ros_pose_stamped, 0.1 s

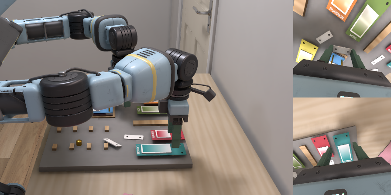R 662 -180 869, -1 0 -100, -4 -100 0, 65. L 542 67 862, 1 -1 -100, 30 -95 1, 55. Base. Camera 473 -1041 1410, 12 89 -44, 99 -12 3
right_pose: {position: {x: 0.6619, y: -0.1796, z: 0.8686}, orientation: {x: 1.000, y: -0.019, z: -0.004, w: 0.002}}
right_gripper: {position: 0.0651}
left_pose: {position: {x: 0.5416, y: 0.0673, z: 0.8623}, orientation: {x: 0.989, y: 0.151, z: 0.005, w: 0.003}}
left_gripper: {position: 0.0550}
base: {forward: 0.0000, left: 0.0000, turn_left: 0.000}

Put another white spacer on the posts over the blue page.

right_pose: {position: {x: 0.6617, y: -0.1796, z: 0.8688}, orientation: {x: 1.000, y: -0.019, z: -0.004, w: 0.002}}
left_pose: {position: {x: 0.5128, y: 0.0619, z: 0.8924}, orientation: {x: 1.000, y: 0.021, z: 0.005, w: 0.001}}
left_gripper: {position: 0.0452}
base: {forward: -0.0001, left: 0.0000, turn_left: 0.000}
